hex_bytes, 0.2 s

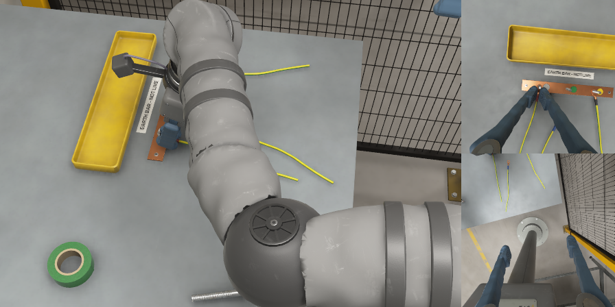R 268 513 613, 0 100 0, 25 0 97, 124. L -116 788 557, -28 96 6, 23 0 97, 5. Camera 807, -2 83 55, 100 2 0

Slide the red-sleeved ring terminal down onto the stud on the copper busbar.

8008008008008008000007FB803813800800800F3D
